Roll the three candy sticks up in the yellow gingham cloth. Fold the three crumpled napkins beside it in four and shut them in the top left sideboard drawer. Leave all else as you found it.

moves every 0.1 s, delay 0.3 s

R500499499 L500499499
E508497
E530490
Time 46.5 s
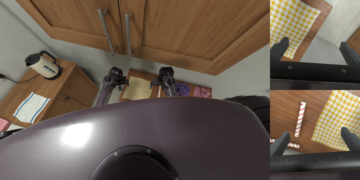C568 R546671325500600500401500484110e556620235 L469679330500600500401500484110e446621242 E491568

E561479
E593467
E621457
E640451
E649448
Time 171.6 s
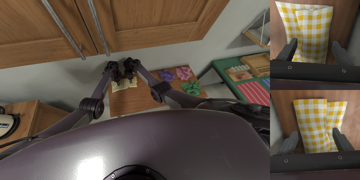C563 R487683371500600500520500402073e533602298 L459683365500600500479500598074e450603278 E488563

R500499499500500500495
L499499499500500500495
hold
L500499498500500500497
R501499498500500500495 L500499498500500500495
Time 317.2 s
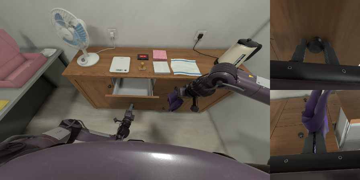C554 R571627327501594534400500504002e627551258 L493675335524519595505402518035e421614272 E503554

L499499480e495506483
L499499482e496505485
L499499484e497503488
L499499486e497503489
L499499486e497503489
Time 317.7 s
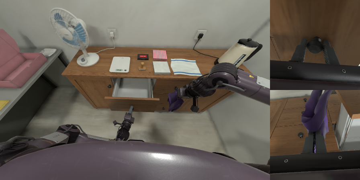C554 R571627327501594534400500504002e627550258 L493674328524519595505402518035e418617264 E503554

L499499486e498502490
L499499486e498502490
L499499487e498502490
L499499488e498502490
L499499489e498501490
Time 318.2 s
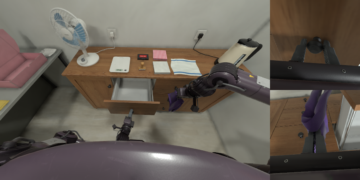C554 R571627327501594534400500504002e627551258 L492675322524519595505402518035e417618258 E503554

L499499490e498501491
L499499493
L499499496
hold
hold
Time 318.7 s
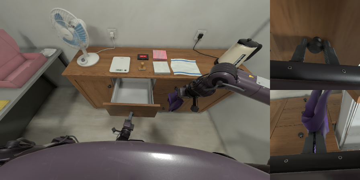C554 R571627327501594534400500504002e627551258 L492675317524519595505402518035e417619254 E503554

L499499497499500499505
hold
L499499497499500500510
hold
L500500498499500499511
L500501500500500499500
hold
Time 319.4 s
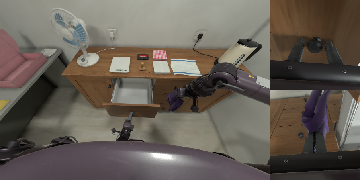C554 R571627327501594534400500504002e627551258 L492674317524519595505402518045e416619254 E503554

hold
L499499497
L497498495
L495498491e495500489
L493498488e492500483
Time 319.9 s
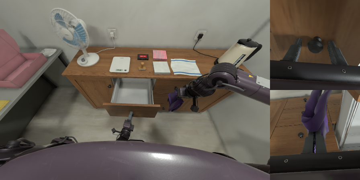C554 R571627327501594534400500504002e627551258 L492675317524519595505402518056e416619254 E503554

L491497487e491499482
L489496488e490498483
L488497490498499500500e488496484
L487498492493498501500e485493486
L485497494490497500497e482491489
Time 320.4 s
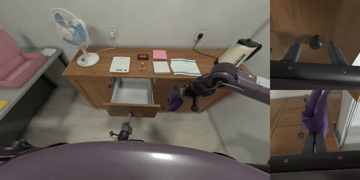C554 R571627328501594534400500504002e627551259 L488673311524519595505402519056e412619246 E503554

L482497494489496500500e481490491
L479497494489496501500e480488493
L477496495489496501500
L475495495489497500496
L473494495489497500500
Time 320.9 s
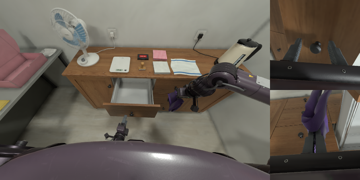C554 R571627328501594534400500504002e627551259 L481672307519534592504406534056e404615240 E503554

L470494495489496500500
L468493496489496500500
L466492496489496501496
L464491496489496501500
L462491496489497500500
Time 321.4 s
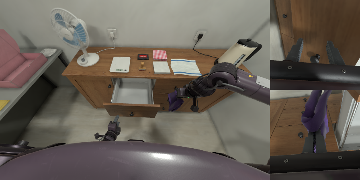C554 R571627328501594534400500504002e627551259 L464669305512555583501417555049e388601240 E503554

L460490498490497500500
L458490498490496501497
L456489498489496501500
L455488498489497500500
L453487498489497500500
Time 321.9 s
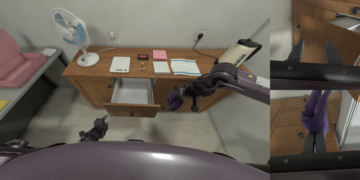C554 R571627328501594534400500504002e627551259 L443664303506571570498430571042e373577243 E503554

L462490498491497500500
L482495498
L496499499499500500497
L500500499500500500497
L500500500500500500497
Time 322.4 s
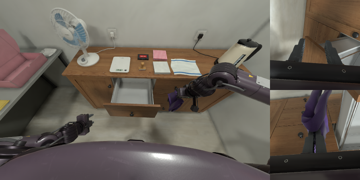C554 R571627327501594534400500504002e627551259 L423659302502581558494442581042e369548245 E503554

hold
hold
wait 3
L501500499
hold
hold
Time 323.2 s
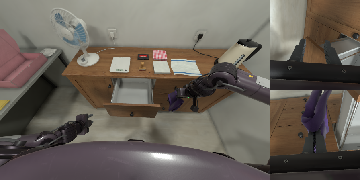C554 R571627328501594534400500504002e627551259 L423659303502582558494443582039e369547245 E503554

L501499499
hold
B501501500
B506507501
B517518501
B527528502
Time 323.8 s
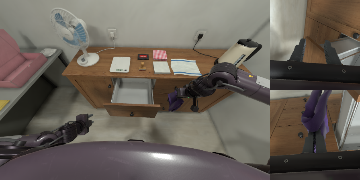C554 R571627328501594534400500504002e627551259 L423659303502582558494443582039e369547245 E503554

B532534503
B530533503
B524526502
B513514501
hold
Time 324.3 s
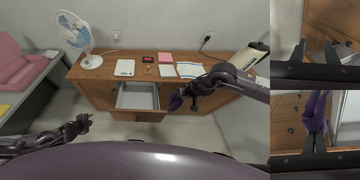C554 R571627327501594533400500504002e628550258 L423660302503582557494443582039e369547244 E503554

hold
hold
hold
hold
hold
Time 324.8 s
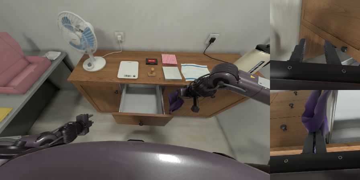C554 R571627327501594534400500504002e627551258 L423659302502582558494443582039e368547245 E503554

hold
hold
hold
hold
hold
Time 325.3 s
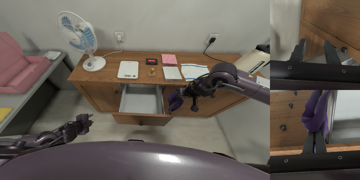C554 R571627327501594534400500504002e627551259 L423659303503582558494443582039e369547245 E503554

hold
hold
R495494498500493497500
R489489497500487495500
R486488497501485494500
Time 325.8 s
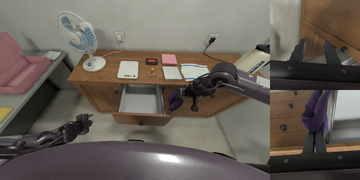C554 R571627328501594534400500504002e627551259 L423659303502582558494443582039e369547245 E503554

R486488497501484494500
R486488497500484494500e494490513
R485489498500484494500e493487515
R484490498501484494500e491486516
R484492498501484494500e491486515
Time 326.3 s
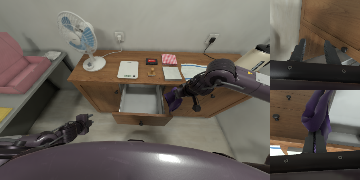C554 R565621326502594535403510479002e626549263 L423659303502582558494443582039e369547245 E503554

R484492498500485494500e490485516
R483493498500485494500e488483517
R482495499501484494500e487482516
R482496500501484494500e484482517
R482497500500485494500e483481517
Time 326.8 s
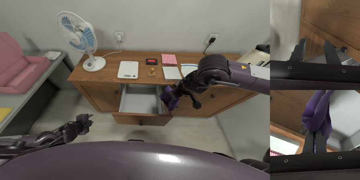C554 R556617326502593536415521452003e621541271 L423659303502582558494443582039e369547245 E503554

R481497500500484494500e481481517
R480498500500484494500e481485517
R479498500499484494500
R479498500500484494500
R478498500500485494500e476487517
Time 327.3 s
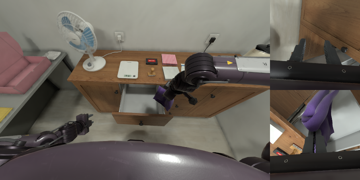C554 R546615326502593538437530429003e613531280 L423659303503582558494443582039e369547245 E503554

R477499500500485494500e472481516
R476499500500484494500e472486515
R476499500500484494500e474492514
R476498501499484494500
R475498501499484494500
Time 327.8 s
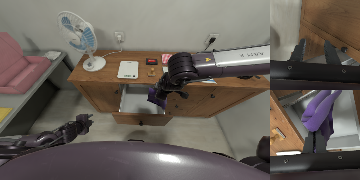C554 R533615327502593538465536414003e600523289 L423659303502582558494443582039e369547245 E503554

R476499500500486495500
R485500499501491497500
hold
hold
hold
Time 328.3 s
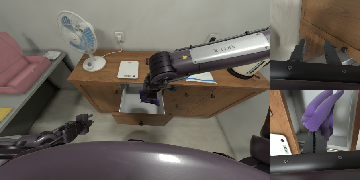C554 R519614327502593538495538407003e585520297 L424659302503582558494443582039e369547245 E503554

hold
hold
hold
hold
R501502499
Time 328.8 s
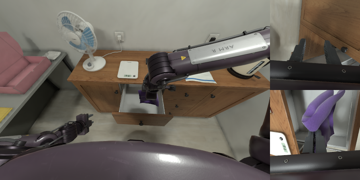C554 R519614327502593538496538408003e585520297 L423659302503582558494443582039e369547245 E503554

R500516503501500500500
R498531507502500499500
R497537509503500500500e484520514
R497537509504500500500e487519512
R498536508504500500500e488522511
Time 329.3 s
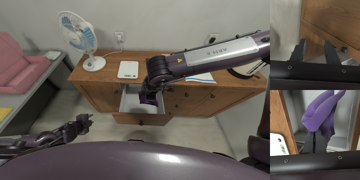C554 R519619329502592538496538408003e584522298 L423659303503582558494443582039e369547245 E503554

R498535508503500500500e489523510
R498533509503500500500e491521508
R498533509504500500500e490522507
R498533508504500500500e490523506
R499531508503500500500e490521505
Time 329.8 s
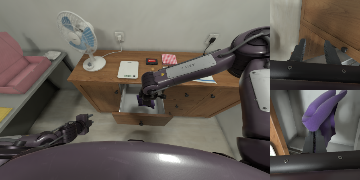C554 R517642335503590544496544410003e575536305 L424659302503582558494443582039e369547245 E503554

R499529509503499501500e496524504
R499528510503499501500e502529501
R500527512504500500500e502531501
R500525514504500500500e502531498
R500523515504500500500e498525498
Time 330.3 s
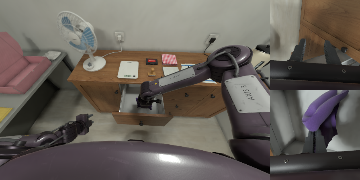C554 R516659340502587549496549413003e572549308 L424659302503582558494443582039e369547245 E503554

R500521517504500500500e498522498
R500520518504500500500e499523497
R501518518504500500500
R501510511
hold
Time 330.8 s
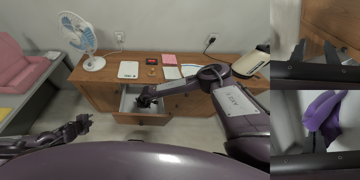C554 R516673349503583555496555417003e572564307 L424659302503582557494443582039e369547245 E503554

hold
hold
hold
R502499499
hold
hold
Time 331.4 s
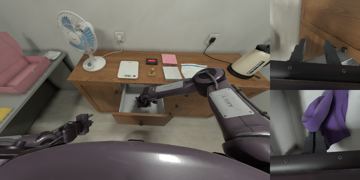C554 R516675352503582557496557418003e571566306 L424659302503582558494443582039e369547245 E503554

hold
hold
R501512514503500500500e499514497
R502523528505500500500e496528493
R503525530506500500500e493528493
R503521529506500500500e487522495
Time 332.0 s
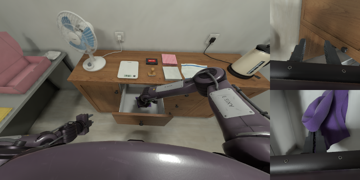C554 R516677355503581558496559419003e571568306 L424659302503582558494443582039e369547245 E503554

R502517526505499500500e487519495
R501513525505499500500e489520493
R501511523504500500500e487517494
R502509522504500500500
R501506521505500500500
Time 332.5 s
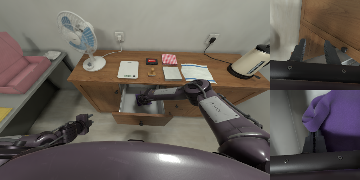C554 R517688369504576565497565424003e566578303 L424659302503582558494443582039e369547244 E503554

R501503517504500500500e490514493
R502501510
hold
R500499499
hold
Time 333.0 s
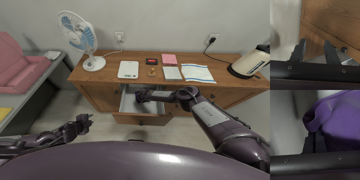C554 R518692381504571570497570429003e560587300 L424659302503582558494443582039e369547244 E503554

R500499499501500500510
R501497500501500500507
R501496500500500501515
R501496501
R501497501
R501497502
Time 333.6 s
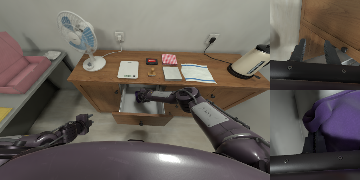C554 R518691381504571571497571430005e560587300 L424659302503582558494443582039e369547244 E503554

hold
R500498501
R500498502
R501498503
R501498504
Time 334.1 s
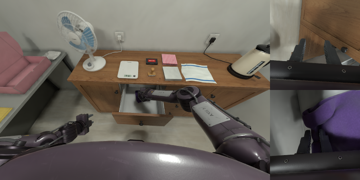C554 R518691382504571571496571429018e560586300 L424659302503582558494443582039e369547244 E503554

R501498506
R501497507
R501497509
R501497509
R501498505
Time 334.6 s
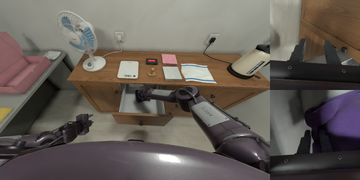C554 R518690385503571571496571429018e559587300 L424659302503582558494443582039e369547244 E503554

hold
hold
hold
R501490497
R501481494
R500476488499500500500
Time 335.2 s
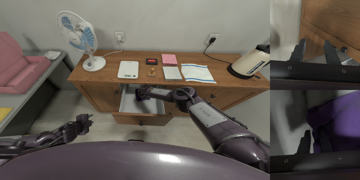C554 R518689389503571571496571429018e556587300 L424659302503582558494443582039e369547244 E503554

R499474480498500500500e522478507
R499473473498500500500e525478505
R499473467498500500500e525480503
R500498498500500500500
hold
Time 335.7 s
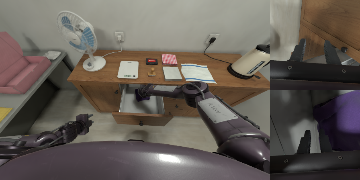C554 R517679382503572569496570428018e567578303 L424659302503582558494443582039e369547244 E503554

hold
hold
hold
R500504498
R500508497501500500500
R500509494
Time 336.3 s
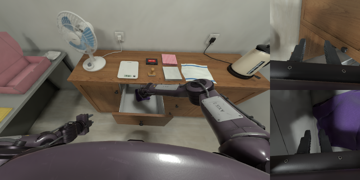C554 R517678381504572569496569428018e568578303 L424659302503582558494443582039e369547244 E503554

R501506493
R500503488
R500501483499500501500
R499500476
R500499472499500500500
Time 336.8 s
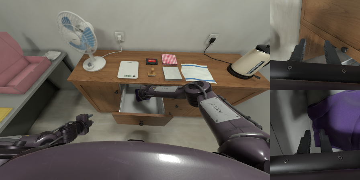C554 R517682379504572569497570428018e567580302 L424659302503582557494443582039e369547244 E503554

R499499471498500500500e509497499
R500497473498500500500e508496500
R500490475497500500500
R501482478496500500500
R501473480496500500500
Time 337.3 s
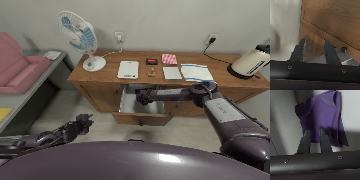C554 R516682365503574567496567426018e573578302 L423659302503582558494443582039e369547245 E503554

R502467480496500500500
R503463482495500500500e518488497
R504461482495500500500e516487498
R506459483495500500500
R508457483495500500500
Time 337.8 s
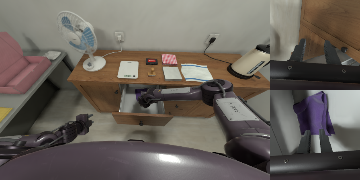C554 R517671354503578563496563422018e582575301 L423659302503582558494443582039e369547245 E503554

R510458482496501500500
R511460481496501500500e510484499
R512463480496502501500e509479500
R513466479496504502500e508472501
R515469477497504502500e508466499
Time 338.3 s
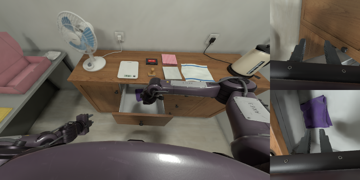C554 R520649345502583556496556417018e591568298 L423659302503582558494443582039e369547245 E503554

R517470476497504502500e511460497
R519472474497505502500e511459493
R521473473497505502500e514460488
R521475472496504502500e516460483
R523476471496504502500e519466478
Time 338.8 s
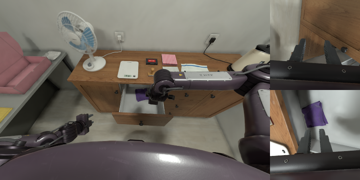C554 R528629332502586550489550414018e598547296 L423659302503582558494443582039e369547245 E503554

R524478469497504502500e523479474
R524482471497504502500e526501474
R516489483498503501500e519511484
hold
R501500499499501500500
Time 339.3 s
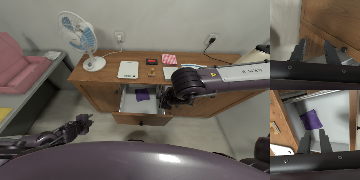C554 R540616316502589546480545413018e610535284 L423659303503582558494443582039e369547245 E503554

hold
hold
R501495499e500497500 L501495498e500496500
R501489499e500490500 L501488499e500489500
R500482499e500483500 L500481499e500482500
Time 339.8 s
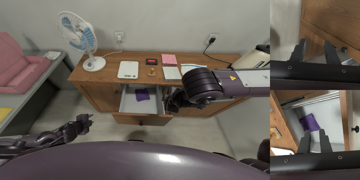C554 R543614314502590544478543413018e612536283 L423659303503582558494443582039e369547245 E503554

R500476499e500480499 L500476499e500477500
R500477499e501481499 L501477499e500478500
R501482499e501483500 L501481499e500483500
R501481499e500482500 L500481499e500483500
R500480499e500481500 L500480500e500482500
